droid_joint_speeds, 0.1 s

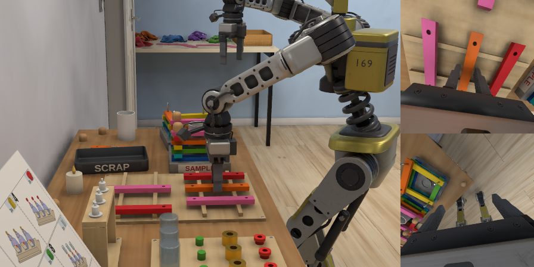R joints 104 20 -85 97 -76 98 -101, 402 -30 243, 0 0 -100, 0 -100 0, 110. L joints 67 122 -100 118 87 -59 29, 158 525 26, -1 0 -100, 56 -83 0, 32. Torso joints 369. Base. Camera -416 1614 509, 48 -83 -28, -87 -50 1

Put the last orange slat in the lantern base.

[0.00, 0.00, 0.00, 0.00, 0.00, 0.00, 0.00, 0.00, 0.00, 0.00, -0.01, -0.01, -0.01, 0.01, 0.01, 1.00, 0.000, 0.000, 0.000, 0.00]
